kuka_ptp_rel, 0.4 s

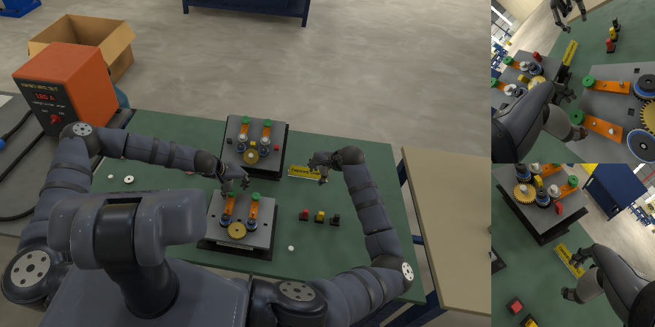R joints 48 50 -35 90 62 -71 3, 620 -322 133, 0 0 -100, 94 34 0, 48, tips 15 15 124, 24 78 126, 6 78 125, -10 40 65, -21 39 59. L joints 97 19 -114 98 64 -38 50, 536 -45 90, 0 0 -100, -70 72 0, 62, tips 18 -7 124, 24 -84 125, 6 -84 125, -10 -40 66, -21 -39 59. Torso joints 722. Base. Camera -96 -145 938, 67 7 -74, 15 -99 4

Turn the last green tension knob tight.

R: PTP_REL {A1 0.10, A2 -0.15, A3 -0.08, A4 -0.23, A5 -0.05, A6 -0.01, A7 -0.08}
R: GRIP(48.4)
L: PTP_REL {A1 -0.39, A2 -1.05, A3 0.07, A4 -4.31, A5 3.87, A6 1.35, A7 -4.73}
L: GRIP(59.7)
L: SET_thumb({thumb_x -0.9, thumb_y -1.9, thumb_z -0.1})
